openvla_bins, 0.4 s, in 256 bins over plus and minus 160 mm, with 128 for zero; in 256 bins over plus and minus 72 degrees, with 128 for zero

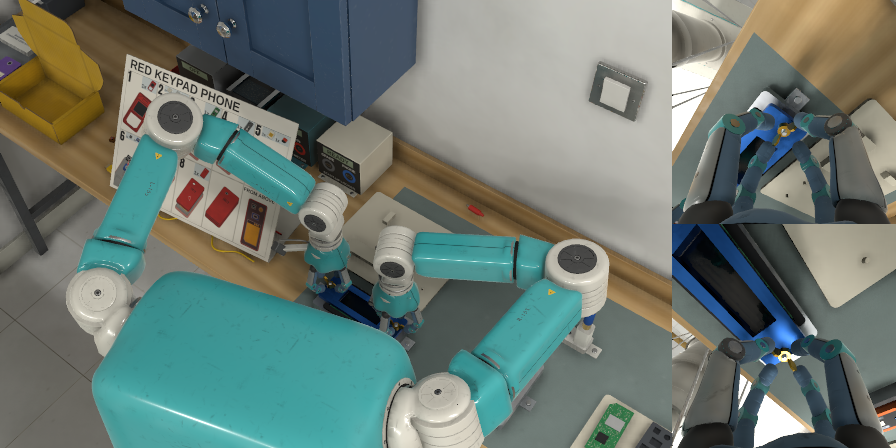R 110 180 1611, 5 62 78, 86 38 -35, 31, tips 0 -21 124, 18 0 122, 0 23 124, -19 0 122. L -12 107 1674, 4 62 78, -72 -52 46, 32, tips 0 23 123, 21 0 122, 0 -23 123, -22 0 122. Base. Camera 1426, -4 -63 -78

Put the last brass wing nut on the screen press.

129 130 129 130 157 166 75 128 126 128 131 128 128 128 130 128 125 128 128 128 131 131 130 158 166 72 128 129 128 129 128 128 128 127 128 126 128 128 128 128 128
